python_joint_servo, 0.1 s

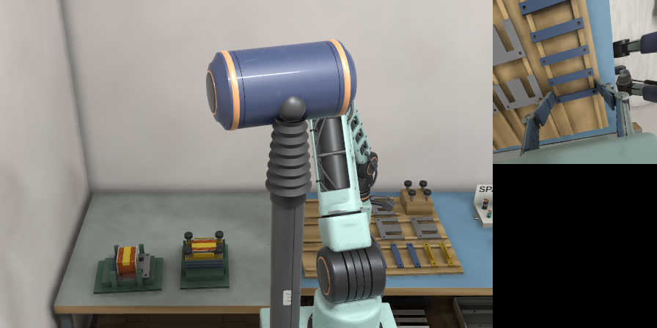R joints -9 37 -28 118 31 32 50, 443 -100 31, 0 0 -100, -100 2 0, 95. Torso joints 346. Base. Camera -963 244 1170, 85 -4 -52, -6 -100 -1
arm.servo_j([-0.166, 0.646, -0.483, 2.057, 0.547, 0.567, 0.880])
arm.gripper.move(0.095)
torso.move(0.346)
base.move(0.000, 0.000, 0.000)

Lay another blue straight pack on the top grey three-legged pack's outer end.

arm.servo_j([-0.186, 0.615, -0.508, 2.059, 0.523, 0.597, 0.900])
arm.gripper.move(0.086)
